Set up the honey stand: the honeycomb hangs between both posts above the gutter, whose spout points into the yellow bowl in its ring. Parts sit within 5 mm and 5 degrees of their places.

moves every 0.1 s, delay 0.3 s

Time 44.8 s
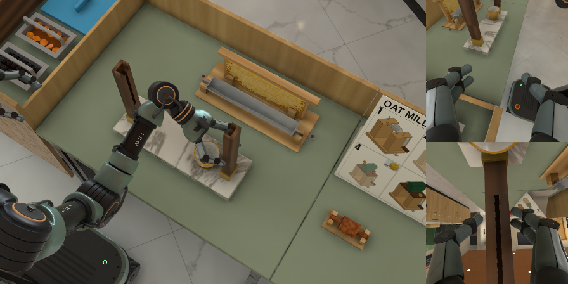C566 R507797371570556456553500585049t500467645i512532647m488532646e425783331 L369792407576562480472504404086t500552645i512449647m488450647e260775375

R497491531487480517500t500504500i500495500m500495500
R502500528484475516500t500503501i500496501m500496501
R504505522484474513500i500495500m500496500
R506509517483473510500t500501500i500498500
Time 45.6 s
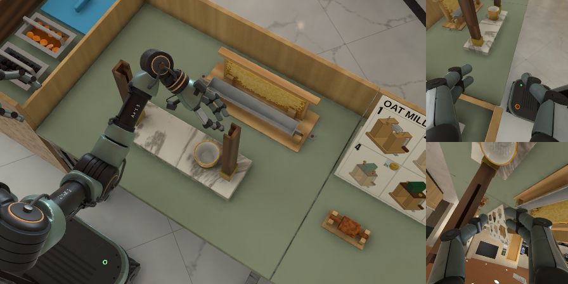C566 R503789392568566468504540592029t500476646i512522647m488522647e425775344 L369792407576562480472504404086t500552645i512449647m488450647e260775375

R507513511481472503500t500498501
R505513511480473503500
R504513511480473503500
R504514511480473502500
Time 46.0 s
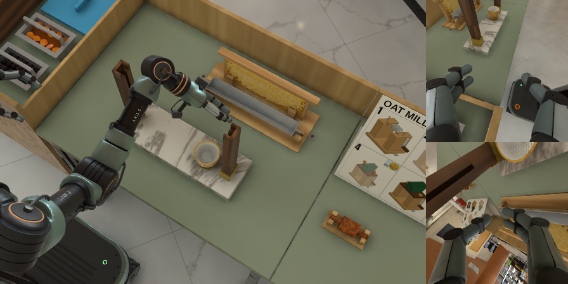C566 R506795397574564479466562571019t500482645i512517646m488518646e425776342 L369792407576562480472504404086t500552645i512449647m488450647e260775375

R504514511480473502500
R503514512479472501500
R503514513479472501500
R503514513479474501500
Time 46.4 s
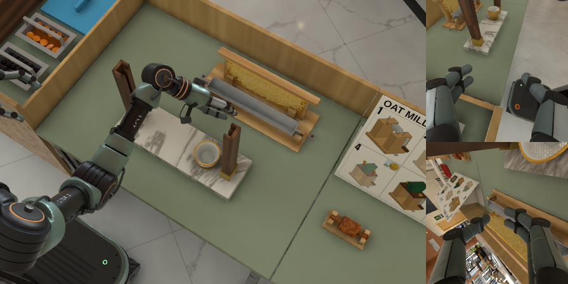C566 R508801403578562491443576531024t500479646i512520647m488520647e424778340 L369792407576562480472504404086t500552645i512449647m488450647e260775375

R503514513479474500500
R502514513479473500500
R502514512480474500500
R501511509484478499500
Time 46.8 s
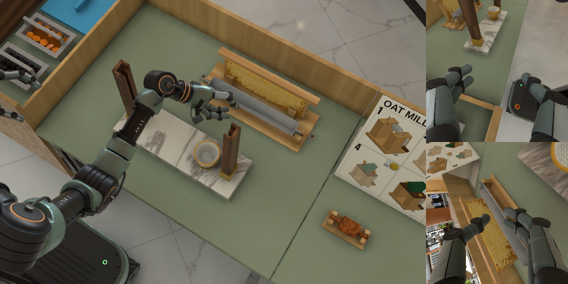C566 R509807409578562502439577483024t500479646i512520647m488520647e425779339 L369792407576562480472504404086t500552645i512449647m488450647e260775375

R501508506488484499500
R500504503493491500500
R501501501497496500500
R500499500
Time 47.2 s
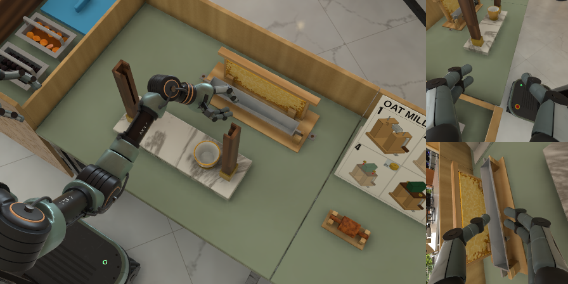C566 R510813415576564512453567442024t500479646i512520647m488520647e426779338 L369792407576562480472504404086t500552645i512449647m488450647e260775375

hold
hold
hold
R512510501
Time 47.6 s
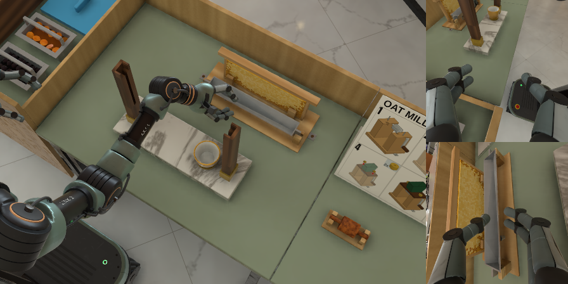C566 R510815416575564514459563434024t500479646i512520647m488520647e427778338 L369792407576562480472504404086t500552645i512449647m488450647e260775375

R523520503500500501500
R527522503
R524519503t500501500i500499500m500499500
R516514501
R511509500t500504500i500495500m500496500
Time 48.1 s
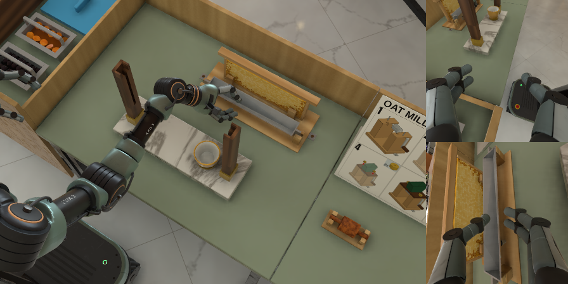C566 R514819417575564514459563434024t500479646i512520647m488520647e431776340 L369792407576562480472504404086t500552645i512449647m488450647e260775375

R505504500t500505500i500494500m500495500
Rt500505500i500494500m500495500
Rt500505500i500494500m500495500
Rt500505500i500494500m500495500
